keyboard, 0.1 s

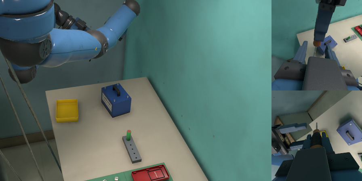R -77 770 1277, -48 86 18, 86 50 -9, 30. L -123 776 1288, 82 56 -10, -18 10 -98, 55. Base. Camera 1076, 5 63 78, 100 -9 0

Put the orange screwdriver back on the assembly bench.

R> a1 x30 L> d9 f6 s1
